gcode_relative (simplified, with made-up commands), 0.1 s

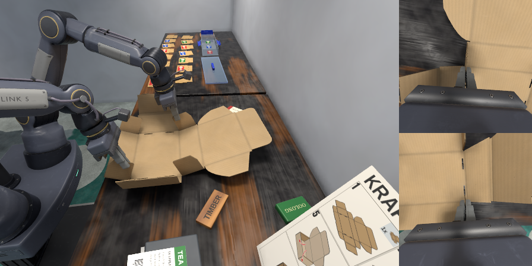R 426 -101 857, 31 -4 -95, 0 -100 5, 2. L 586 125 854, 24 4 -97, 0 -100 -5, 2. Base. Camera 598 -567 1307, 8 78 -61, 99 -12 -2

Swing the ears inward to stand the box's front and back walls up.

T1 G91 G1 X3.9 Y0.7 Z-1.1 A-0.5 B3.4 C0.5 S0.1
T2 G91 G1 X-3.9 Y-0.6 Z-0.1 A0.5 B-3.2 C0.2 S0.3
